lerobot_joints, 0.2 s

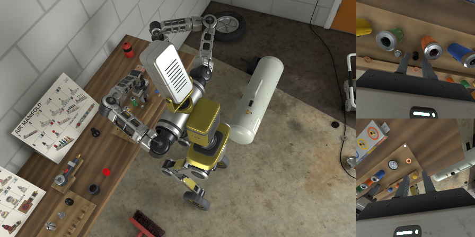R joints 137 73 -125 113 -74 95 -124, 370 -346 958, 0 0 -100, -33 -94 0, 33. L joints 110 -7 -114 87 113 -67 85, 373 -95 844, 0 0 -100, 0 -100 0, 32. Torso joints 315. Base. Camera -395 591 2234, 32 -40 -86, -88 -46 -12
{"right_j1.pos": 137.2, "right_j2.pos": 73.0, "right_j3.pos": -124.8, "right_j4.pos": 113.1, "right_j5.pos": -74.2, "right_j6.pos": 95.0, "right_j7.pos": -123.7, "right_grip.pos": 30, "left_j1.pos": 109.8, "left_j2.pos": -6.7, "left_j3.pos": -113.8, "left_j4.pos": 87.0, "left_j5.pos": 112.9, "left_j6.pos": -66.7, "left_j7.pos": 84.8, "left_grip.pos": 29, "t1.pos": 314.5, "forward.pos": 0.0, "left.pos": 0.0, "turn_left.pos": 0.0}

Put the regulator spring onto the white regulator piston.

{"right_j1.pos": 137.2, "right_j2.pos": 73.0, "right_j3.pos": -124.8, "right_j4.pos": 113.1, "right_j5.pos": -74.2, "right_j6.pos": 95.0, "right_j7.pos": -123.7, "right_grip.pos": 30, "left_j1.pos": 108.8, "left_j2.pos": -7.0, "left_j3.pos": -114.6, "left_j4.pos": 86.9, "left_j5.pos": 112.0, "left_j6.pos": -65.8, "left_j7.pos": 85.1, "left_grip.pos": 29, "t1.pos": 314.6, "forward.pos": 0.0, "left.pos": 0.0, "turn_left.pos": 0.0}
